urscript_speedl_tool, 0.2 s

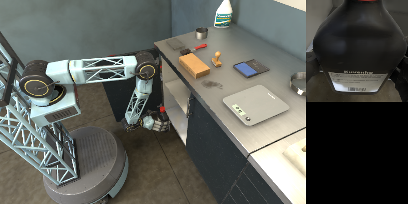R -17 1092 862, 82 38 42, 45 0 -89, 108, tips 0 -64 177, 30 66 178, 0 67 178, -30 67 179. Camera 1505, -6 72 69, 100 8 0

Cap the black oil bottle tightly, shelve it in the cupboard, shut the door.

speedl(in_tool([-0.227, -0.002, 0.154, 0.00, 0.00, 0.00]), a=5)
rq_move(100)
set_thumb([0.000, 0.000, 0.000])
set_index([0.000, 0.000, 0.000])
set_middle([0.000, 0.000, 0.000])
set_ring([0.000, 0.000, 0.000])
